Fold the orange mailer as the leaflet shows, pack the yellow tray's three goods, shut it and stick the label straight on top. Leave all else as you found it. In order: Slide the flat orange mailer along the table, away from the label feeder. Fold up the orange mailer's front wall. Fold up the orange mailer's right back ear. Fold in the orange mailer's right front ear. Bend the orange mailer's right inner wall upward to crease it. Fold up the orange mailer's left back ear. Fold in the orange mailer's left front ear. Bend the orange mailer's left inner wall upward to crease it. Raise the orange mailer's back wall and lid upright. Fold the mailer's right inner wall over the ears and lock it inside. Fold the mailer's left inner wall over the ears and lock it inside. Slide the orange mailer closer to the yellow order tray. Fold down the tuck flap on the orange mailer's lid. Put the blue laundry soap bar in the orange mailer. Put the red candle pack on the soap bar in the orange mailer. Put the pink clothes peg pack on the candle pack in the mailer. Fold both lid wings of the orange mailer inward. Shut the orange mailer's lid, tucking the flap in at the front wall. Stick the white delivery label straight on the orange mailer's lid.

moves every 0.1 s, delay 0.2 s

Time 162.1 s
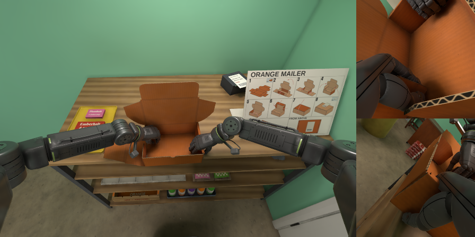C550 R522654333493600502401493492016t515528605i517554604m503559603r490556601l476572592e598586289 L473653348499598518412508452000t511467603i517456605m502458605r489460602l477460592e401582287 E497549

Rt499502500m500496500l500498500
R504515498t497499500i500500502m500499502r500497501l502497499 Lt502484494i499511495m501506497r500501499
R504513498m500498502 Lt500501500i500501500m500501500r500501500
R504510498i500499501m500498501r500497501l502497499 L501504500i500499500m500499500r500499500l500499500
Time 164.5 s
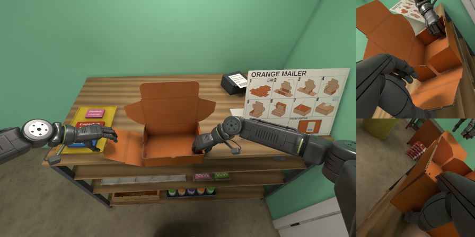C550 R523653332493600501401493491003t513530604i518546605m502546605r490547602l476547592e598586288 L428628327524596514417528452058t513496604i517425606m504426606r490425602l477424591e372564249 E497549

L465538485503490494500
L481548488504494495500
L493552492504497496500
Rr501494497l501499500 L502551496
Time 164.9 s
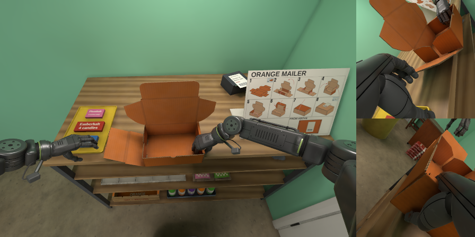C550 R523653332493600501401493491003t513530604i518546605m502546605r490547602l476547592e598586288 L414638322529593521426536443058t513496604i517425606m504426606r490425602l477423591e371564242 E497549

L509547499502499499500e513544501
L517536501501499499500e513539500
L526522501e511530498
L530504503500500501500e506515501
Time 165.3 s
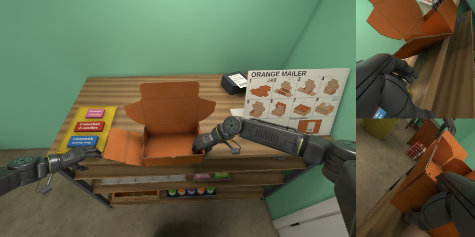C550 R523653332493600501401493491003t513530604i518546605m502546605r490546602l476547592e598586288 L416654322531592524428539443058t513496604i517425606m504426606r490425602l477423591e375577243 E497549

Rt504533482l502498499 L529489506498501503500e501501505
L526478509497502505500e498491510
L524473511496503505500e496483514
L523471512496503506500e497482517
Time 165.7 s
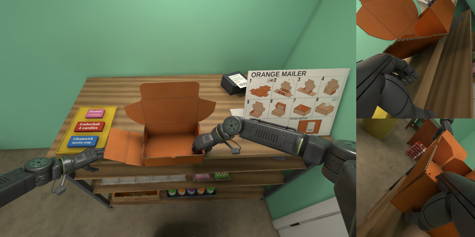C550 R523654332493600501401493491003t512530604i518546605m502546605r490546602l477547592e598586288 L424653323529593522426537443058t513496604i517425606m504426606r490425602l477423591e376580244 E497549

L523471511496503505500e498483518
L523471510497504505500e499485517
L524472509498505503500e500488516
L525472508499506502500
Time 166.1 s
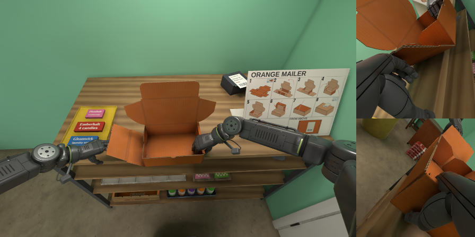C550 R523654332493600501401493491003t512530604i518546605m502546605r490546602l477547592e598586288 L431645327524595517422530444058t513496604i517425606m504426606r490425602l477423591e375574249 E497549

L526473507499506501500i500500499
L528474506500506500500
L529476506500507500500m500499500
L530478506500507500500m500499499
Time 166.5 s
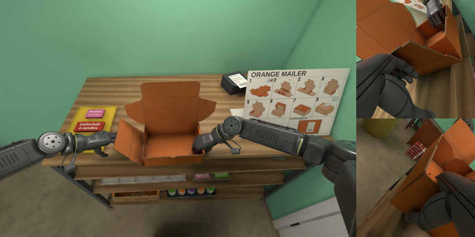C550 R523654332493600501401493491003t512530604i518546605m502546605r490546602l477547592e598586288 L439636329523596515418528449057t513496604i517426605m504426606r490425602l477423591e375571254 E497549

L532481506500508501500
L534484506499508501500m500499499
L535486506499508501500m500498500
L536491507499509502500
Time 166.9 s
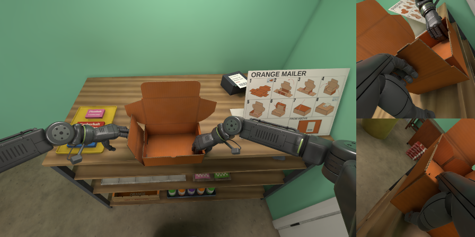C550 R523654332493600501401493491003t512530604i518546605m502546605r490546602l477547592e598586288 L449629331524596512414527456058t513496604i517426605m503426605r490425602l477423591e378572260 E497549

L536496507500511502500
L535505507500513502500e520509531
L532513507499515502500m500500501e523512531
L528522507499515503500i501495501
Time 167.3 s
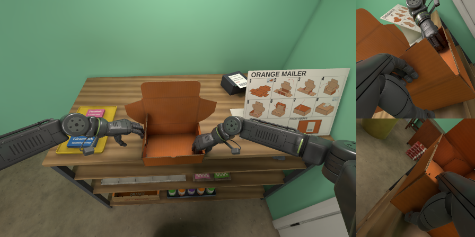C550 R523654332493600501401493491003t512530604i518546605m502546605r490546602l477547592e598586288 L460628333523597509409525466056t513496604i517430605m503425605r490425602l477423591e382574268 E497549

Rm502491496l500499500 L523528506499515505500i501493501
L517532505499514506500i501493501
L514532503499514508500
Ri498481490m500492496l501498499 L510526502499511507500i500500499m500499499
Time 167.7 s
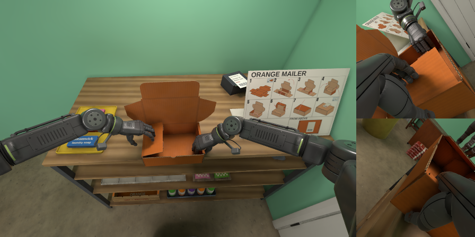C550 R523654332493600501401493491003t513530604i518546605m504546605r490546602l476547592e598586288 L467635335520598504404521482058t513496604i518424606m503426606r490425602l477423591e390579277 E497549

L506517501i500502499
L503508500500503503500i500502499
hold
Lm500501501
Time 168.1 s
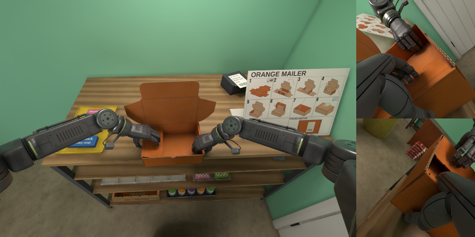C550 R523654332493600501401493491003t512530604i517546605m503546605r490546602l476547591e598586288 L469642336515599502402515491059t513496604i518425605m503425604r490425602l477423591e395582281 E497549

hold
Rt503525488i500486494m501494497r500495498 Lt500497500i500502501m500500501r500502500l500503500
R503504498t501509497i500495498m500498499r500498499l501500500 L499503501500500501500t500494500r500504500l500505501
R503501498t500499500i499500500m500501500r500501500l500501500 L498507502500501502500r500504500l500505500
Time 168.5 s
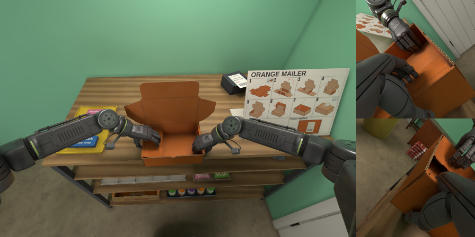C550 R523654332493600501401493491003t512530604i518546605m503546605r490546602l476547591e598586288 L469642336514599502401515491058t513495604i518425605m503425605r490425602l477424591e395582281 E497549

R503499498t500499500i498501500m500501500r500502500l500502500 L498510501500501503500t500495500i499500500r500505500l500505500
R503497498t500498500i499502500m500502500r500502500l500502500 L498511501500501504500t500495500i499499500r500500499l500504500
R502497498t500498500m500502500r500502500l500503500 L498510500500501504500r500499500l500505500
Rt500495499i500505499m500506499r500506500l500506500 L498510499500502504500t499496500i500499500l500505500
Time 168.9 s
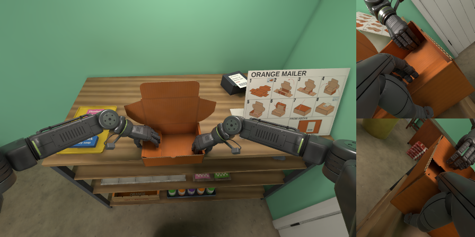C550 R523653331494600500401494491008t512528604i517549606m503549606r489549602l476549592e598585287 L469645336512599501401512492052t513489604i517425606m503424605r490429602l477431592e396582281 E497549

Rt500492500i500511499m500509499r500508500l500510500 L497511499t499497500i500499500l500504500
Ri500511499r500508500 L497511498499502503500t500497500l500505500
Ri500506500m501505500l501506500 L497511498t500497500l499500500
Ri501501501r500503500l501503500 L497511498500502502500t500497500i500499500l500499500
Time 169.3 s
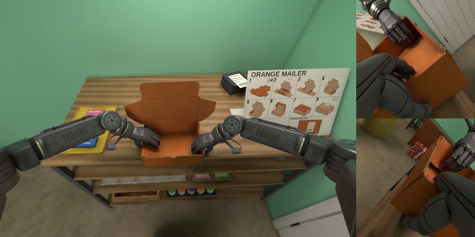C550 R523653331494600499401494492024t512521604i517558605m503557605r489556602l476558592e598585287 L468648336509600501401509494048t512485604i517424606m503424605r490427602l477436592e397583282 E497549

L496508499500501501500t500497500l500499500
L496505499t500497500
Ri500499500 Lt500497500i500499500
Rt500501500 L497501499t500497500
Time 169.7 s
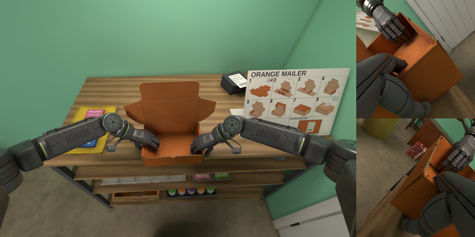C550 R523653331494600499401494492027t512519604i518559606m504559605r489559602l477560592e598585287 L467651336508600501400508496045t513482604i517423606m503424605r490427602l477434592e398584282 E497549

L497500499
L496500499t500498500i500499500
L496500499t500498500l500501500
L496500499t500498500
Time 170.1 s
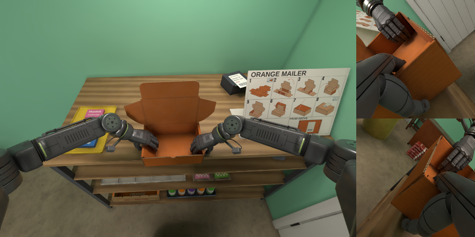C550 R523653331494600499401494492026t512520604i518559606m504559605r489559602l477560592e598585287 L466651336507600501400507496043t513479604i517422606m503424605r490427602l477434592e397584281 E497549

Lt500498500i500499500
L497500499t500498500
Lt500498500i500499500
Lt500498500i500499500
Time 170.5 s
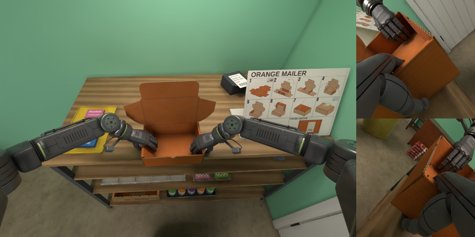C550 R523653331494600499401494492026t512520604i518559606m504559605r489559602l477560592e598585287 L465651336507600501400507496041t513476604i517421606m503424605r490427602l477433591e397584281 E497549

L499499499
Li500499500
Lt499499500
Lt500495498i500504500m500502499l500493500
Lt501483494i500511501m500506500r500502500
Lt503473487i500518501m500510499r500504500
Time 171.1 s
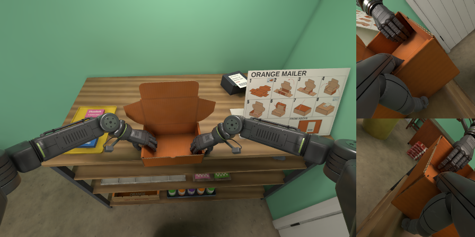C550 R523653331494600499401494491026t512520604i518559606m504559605r489559602l477560592e598585287 L465651336507600500400507496040t513474604i517420606m503424605r490427602l477432591e397584281 E497549

Lt504474486i500517500m500511499r500505500
Lt503479488i500516498m500512498r500505499l500503501
Lt503480489i499516498r500506499
Li499516498m500512498
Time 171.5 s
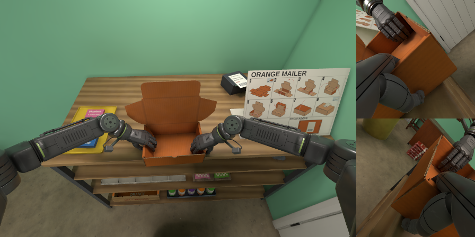C550 R523653331494600499401494491026t512520604i518559606m504559605r489559602l477560592e598585287 L464651336508600500400508496023t514463601i518428607m503428605r490429602l477426591e397584281 E497549

Lt503478488i500516498m500512498r500505500
Lt503478488i500516498r500505500
Lt503478488i500516497m501511497r500505500
hold
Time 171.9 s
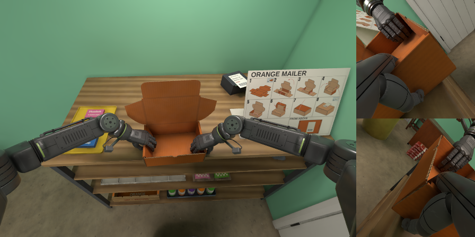C550 R523653331494600499401493492026t512520604i518559606m504559605r489559602l477560592e598585287 L464651336508600500400508496018t514462601i517431606m503432605r490433602l477429592e397584281 E497549

Lt502478488i500516497m500511498r500505499
R500499499
R499498498 L500498498
Lt502477487m500509498r500503500l500501500
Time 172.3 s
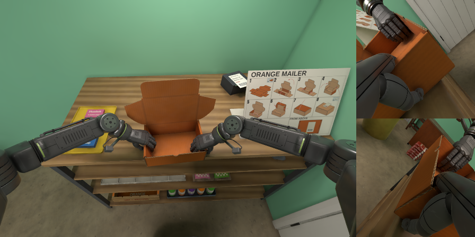C550 R523653331494600499401493492026t512520604i518559606m504559605r489559602l477560592e598585287 L464651336507600500400507496013t514461601i518435605m503436604r490436602l477429592e397584281 E497549

Rt501500500 Li499513497
Lt502476487i499513497m500509498
L500499499i500513497r500503500l501501500
Li500513497m501509497
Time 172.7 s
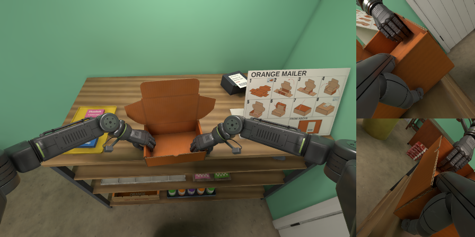C550 R523652331494600499401493491027t512519604i518559606m504559605r489559602l477560592e598585287 L464651335507600500400507496010t514460601i517437605m503438605r489438602l477430592e397584281 E497549

Lt502476486i500513497r500503500
Rt501502500 Lm500509498r500503500l500501500
Lt502476486m500508498
Lt502475485i500512497m500508498r500504499
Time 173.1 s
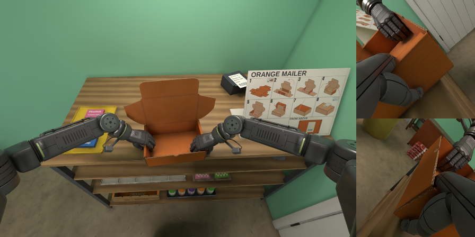C550 R523652331494600499401494491027t513519604i518559606m504559605r489559602l477560592e598585287 L464651335506600500400506496006t513458602i518439605m504440604r490440602l477430592e397584281 E497549

Rt500503500 Lr500504499l500501500
Lt503475485m500507498r500504499
Ll500502500
Rt501504500 Lt503474484
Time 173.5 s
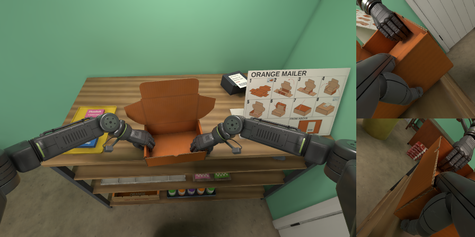C550 R523652331494600499401494492027t512519605i518559606m504559605r489559602l477560592e598585287 L464651335506600500400506496004t513458602i518441605m503442605r489442602l477431592e397584281 E497549

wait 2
Rt501505499
L501503499t501480489i499508498m500506498
L501507499t501483491i499505498m500505498r500502500
L501511499t500486493i500504499m500504499
Rt501505499 L500514499t500488494i500502499m501503499
L500517499t500489495i500501500m501502499
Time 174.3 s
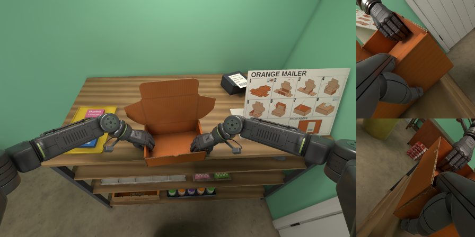C550 R523652331494600499401494492027t513519605i518559606m504559605r489559602l477560592e598585287 L464652336507600501400507496004t513458603i517441604m503442604r489443602l477432592e397585281 E497549

L500520499t502487494i500503500m500503499l500499500
Rt502505499 L500520498
Lt501488495i500502500m500502500
Ll500499500
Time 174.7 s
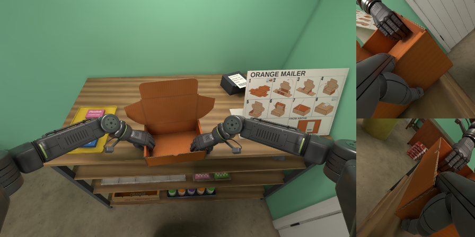C550 R523652332494600500401494492026t512520605i518559606m504559605r489559602l477560592e598585289 L464653337508600502400508496005t513459603i517441605m504442604r489443602l477432592e398586282 E497549

Lt501488495r500501500
hold
Ll500499500
R499500502t501502500i500494500m500496501r500495500l500495500 L500517498t501488495e504503502
R501500502499499500500t501501500 L501514498499499501500i500501500
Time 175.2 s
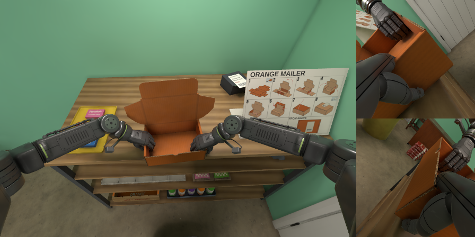C550 R523652332494600500401494492026t512520604i518559606m504559605r489559602l477560592e598585289 L464653337508600502400508496005t513460603i517441605m504442604r489443602l476430592e398586282 E497549

R502500503499498500500i500494500m500495500r500495500l500495500 L502512498499498501500l501499500
R503500504t501501500i500494500m500494500r500495500l500495500 L503509498499497501500
R504499504500497500500i500494500m500494500r500495500l500495500 L504507498499497501500
R505499504i500494500m500495500r500495500l500495500 L504504498499497501500l500499500
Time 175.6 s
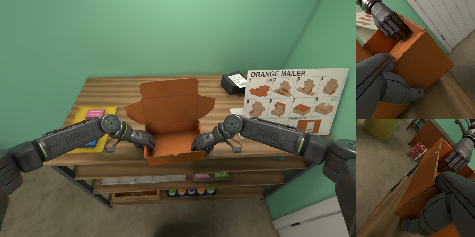C550 R524652332494600499401494490020t513520605i518552606m504553605r489553602l476554592e598585289 L465653337508600502400508495006t513460604i517441605m504443604r489443602l477429592e398585282 E497549

R505499503500497500500i500493500m500494500r500495500l501495500 L505502498499497500500
R505499502i500494500m500494500r500495500l501495500 L505500497499497500500
R502499505m500494500r500494500l500495500 L503499504
R499500511500502500500t500505499i500497499m500500499r500492500l500493500 L499499515500501500500t501488495
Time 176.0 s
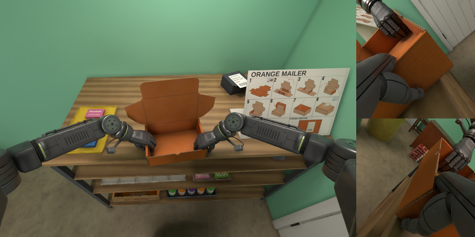C550 R525652333494600499401493487013t513520605i518544606m504546606r489547602l477548592e598585288 L466652336507600501401507492006t513460604i517441605m504442605r489443602l477428592e397584281 E497549

R495500517500504500500t501511498i499496498m500500498l500494500 L495500527500504500500t501489495
R492501522500506500500t501516496i499494497m500499498 L494501534500505500500
R493502519501505500500t502517495i499494497r501496498 L494501530500505499500
R495501512501504500500t502517496i500494498m500498500 L497501519
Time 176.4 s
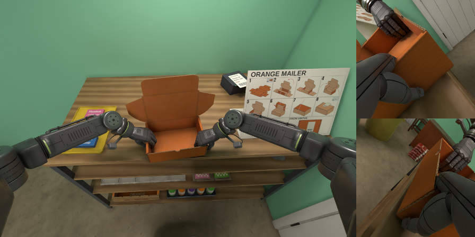C550 R524652337494600498401493490008t512522604i517540604m504544604r489541603l476542592e595586290 L465652343507600501400507495006t513460603i517441605m504442605r489443602l477428592e402585285 E497549

R497500505l501498499
Rm500499500
Rt501516495
hold
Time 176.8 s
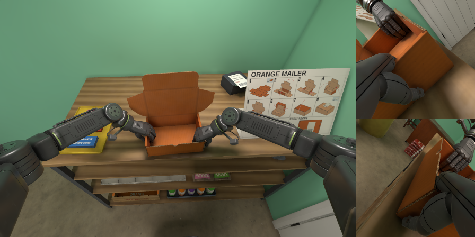C550 R523652340494600499400494493006t513522605i518540605m504542604r489541603l477541592e593586291 L464652348507600501400507498006t513460604i517441605m504442605r489443602l477428592e406586288 E497549

Rt501517495 B501501500
Rl501499500 B507505500
L500501499 B518512500
B530520500
B539526500
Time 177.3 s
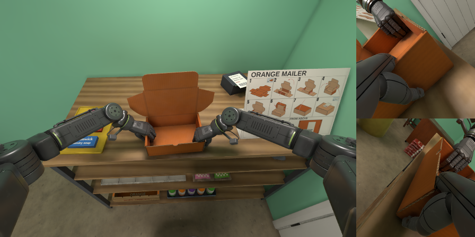C550 R522652341493600500400493493006t513522605i518539605m504542604r489541603l477542592e591586294 L464652348507600501400507498006t513460604i517441605m504442605r489443602l477428592e404586290 E497549

Rl500498499 B545531500
B547532500
Rr501497499 Ll501500500 B544530500
B536524500
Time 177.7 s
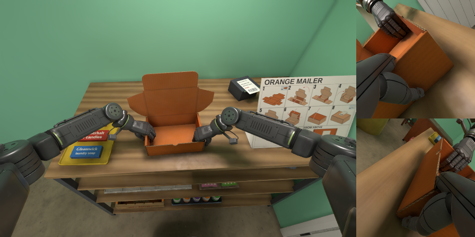C550 R523653341494600499400494493006t513522605i518539605m504542604r489540603l477541592e591586294 L464652348507600501400507498006t513460604i517441605m504442605r489443602l477428592e404586290 E497549

B526517500
Rl501499500 Ll500501500 B513509500
hold
hold
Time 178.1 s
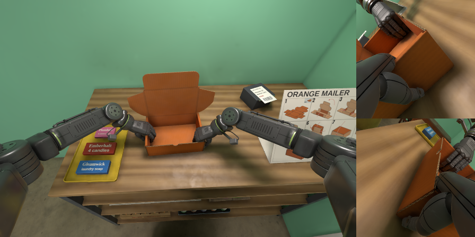C550 R523653340494600499400494493006t513522605i518539605m504542604r490540603l476541592e594586290 L465652347507600501400507498006t513460604i517441605m504442605r489443602l477427592e406585287 E497549

Rl501498499
hold
hold
hold
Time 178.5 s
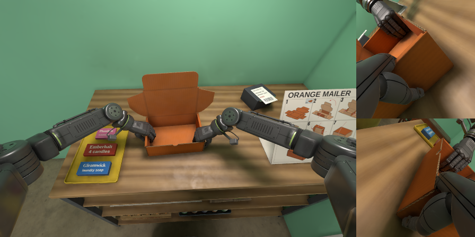C550 R523652341494600500400494493006t513522605i518540605m504542604r490541603l477541592e593586291 L464652348507600501400507498006t513460604i517441605m504442605r489443602l477428592e405586288 E497549

hold
R500499499500500500500t501515496 L500499499500500500500
Rt500507499i499498499r500499499l500499500
Rt500499500i500501500r500501500l500501500 Ll500501500
Rt500499500m500501500
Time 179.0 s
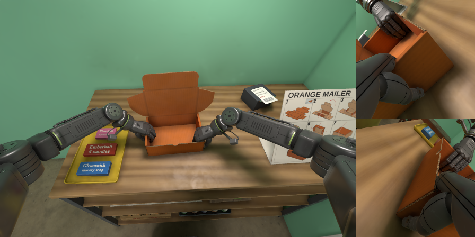C550 R523652340494600499400494493006t513522605i518540605m504542604r490541603l477541592e593586291 L464652348507600501400507498006t513460603i517441605m504442605r489443602l477428592e406585288 E497549

Rt500499500i500502501m500502500r500502500
Rt500499500i500502501m500504500r500503500l500503500 Lt500487496i500503499m500504499r500502499
Rt500497499i500503500m500505500r500504500l500504500
Rt500492499i500513500m500512501r501511500l499514500
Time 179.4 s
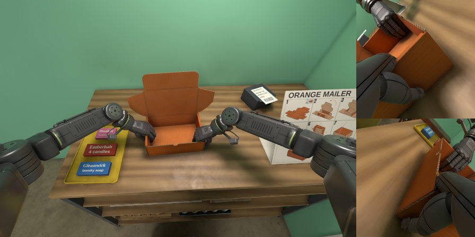C550 R523652340494600499400494493011t512519605i518542606m504544604r490543603l477543592e593586291 L464652348507600501400507498006t513460604i517441605m504442605r489443602l477429592e406585287 E497549

Rt500489499i500520500m500517501r500518500l499519500
Rt500489500i500522499r500521499l500521500 Lt501487494i500504499
Rt500495500m500512500 Lm500505498
Rt500500501m500507501r500507499l501507499 Ll500501500
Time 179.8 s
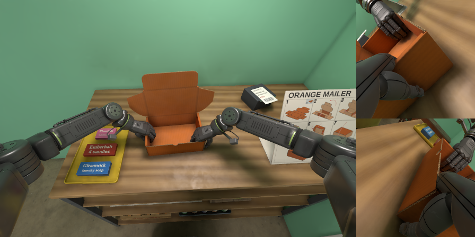C550 R523652340494600499400494493037t512510604i518559606m504560605r490560603l476562593e593586291 L464652348507600500400507498005t513459604i517441605m504442605r489443602l477429592e406585288 E497549

Rt500503501
Rt500504500
hold
R500499500
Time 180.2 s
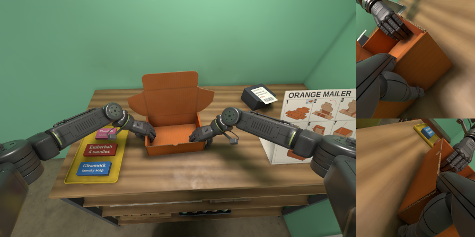C550 R523652340494600499400494493042t513511604i518566605m504566606r490567602l477569592e593586291 L464652347507600500400507498005t513459604i517441605m503442605r489443602l477429592e406585287 E497549

R500499501
R500499502
R500498503
R499493503
R499484503
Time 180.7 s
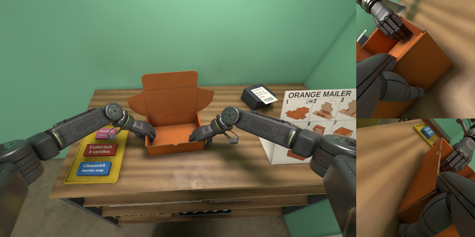C550 R523652341494600499400494493042t513512604i518566605m504566606r490567602l477569592e592586291 L464652348507600500400507498005t513459604i517441605m503442605r489443602l477429592e406585287 E497549

R499470503
R500456503
R500447504500501500500
R499443505500503500500e510474505
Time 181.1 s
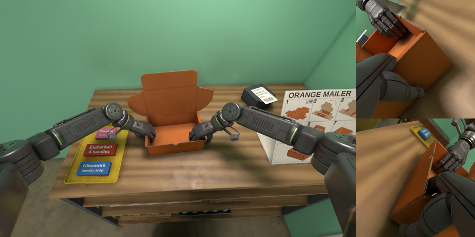C550 R523645343494600499400494493042t513512604i518566605m504566606r490567602l477569592e594583292 L464652347507600500400507498005t513459604i517441605m503442605r489443602l477429592e406585287 E497549

R500444507500509501500
R500447508500515502500
R500451510501521503500
R500453511501524503500
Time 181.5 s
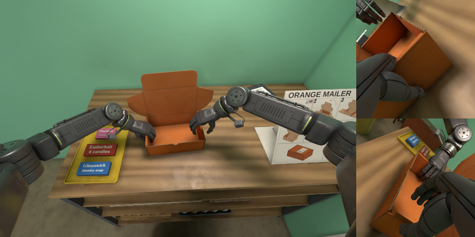C550 R523627345493600500400493501042t513512604i518566605m504566606r490567602l477569592e598575292 L464652347507600500400507498005t513459604i517441605m503442605r489443602l477429592e406585287 E497549

R500454512501525503500
R500454512501526503500
R499454512501526504500e508478499
R498454512501526504500
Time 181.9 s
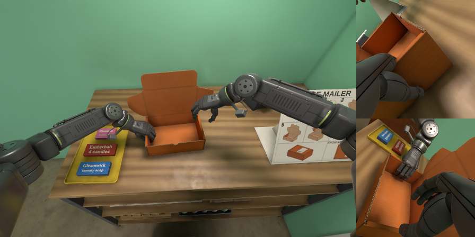C550 R523610350491599504406490532042t513512604i518566605m504566606r490567602l477569592e602568291 L464652347507600500400507498005t513459604i517441605m503442605r489443602l477429592e406585287 E497549

R495455511501525504500
R492458511502525504500
R488460510503525504500
R485463510505525504500
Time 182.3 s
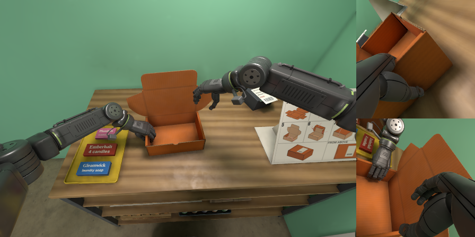C550 R522597353488599508417486554042t513512604i518566605m504566606r490567602l477569592e604561291 L464652348507600500400507498005t513459604i517441605m503442605r489443602l477429592e406585287 E497549

R482464509506525505500
R480465509506525505500
R479466509506525505500
R478466510506525505500
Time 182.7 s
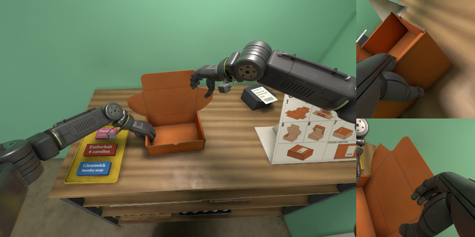C550 R516586357487598517436479574042t513512604i518566605m504566606r490567602l477569592e601558294 L464652348507600500400507498005t513459604i517441605m503442605r489443602l477429592e406585287 E497549

R478469513506525505500
R477475516506524504500
R475485523506521504500e462493523
R472497530506517503500
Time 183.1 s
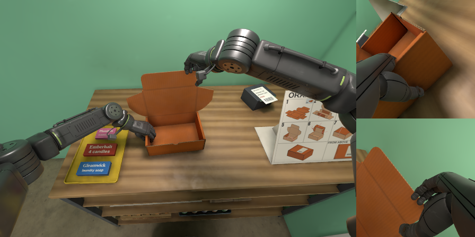C550 R510576362488596526459471587042t513512604i518566605m504566606r490567602l477569592e593555301 L464652348507600500400507498005t513459604i517441605m503442605r489443602l477429592e406585287 E497549

R477504527504512502500
R486505518
hold
hold
